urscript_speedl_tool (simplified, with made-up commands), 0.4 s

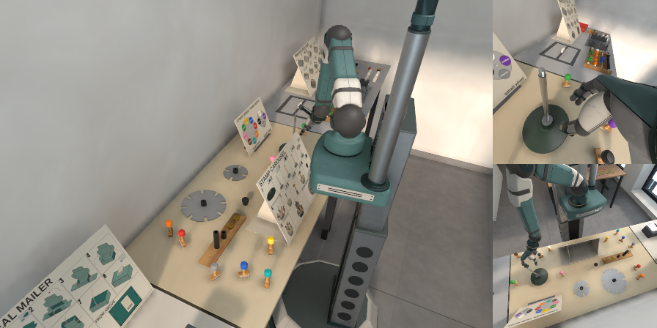R 306 992 1586, -42 90 14, 53 12 84, 48, tips 15 15 124, 24 78 125, 7 79 125. Base. Camera 1139, 0 61 79, 100 -1 0

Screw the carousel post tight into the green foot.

speedl(in_tool([-0.026, 0.006, 0.138, -0.05, -0.17, -0.39]), a=5)
rq_move(126)
set_thumb([0.000, 0.000, 0.000])
set_index([0.000, 0.000, 0.000])
set_middle([0.000, 0.000, 0.000])
set_base([0.000, 0.000, 0.000])
